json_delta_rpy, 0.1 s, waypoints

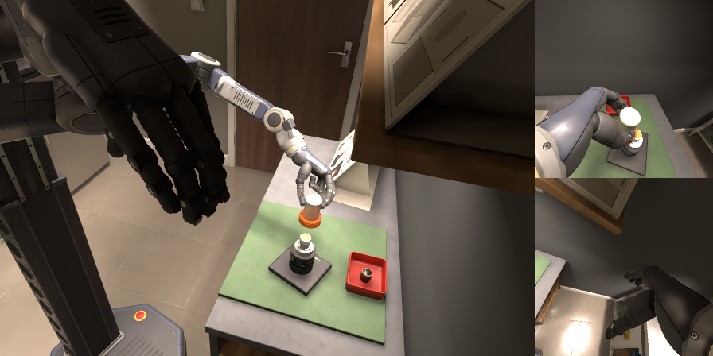R 547 -104 1421, 0 0 -100, 100 0 0, 96, tips 15 -12 123, 21 106 124, 4 106 125, -13 107 122, -28 104 102. L 516 375 1042, 30 -63 -72, -90 -43 0, 34, tips 15 -22 124, 24 -72 125, 6 -70 125, -10 -43 56, -22 -42 51. Base. Camera 746 -266 1592, -40 70 -59, 84 53 6

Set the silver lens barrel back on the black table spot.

{"right": {"position": {"x": -0.7, "y": 0.3, "z": 0.2}, "rotation": {"roll": 0.0, "pitch": -0.1, "yaw": 0.0}}, "left": {"position": {"x": 10.5, "y": -38.4, "z": -9.6}, "rotation": {"roll": 0.0, "pitch": -0.2, "yaw": -0.2}, "grip": 0.20, "thumb": {"thumb_x": 2.4, "thumb_y": -20.0, "thumb_z": -5.0}, "index": {"index_x": -1.3, "index_y": 10.5, "index_z": -2.2}, "middle": {"middle_x": -0.4, "middle_y": 8.5, "middle_z": -2.9}, "ring": {"ring_x": -0.1, "ring_y": -0.3, "ring_z": -0.1}, "little": {"little_x": 0.4, "little_y": 0.0, "little_z": -0.1}}, "base": {"forward": 0.0, "left": 0.1, "turn_left": 0.0}}
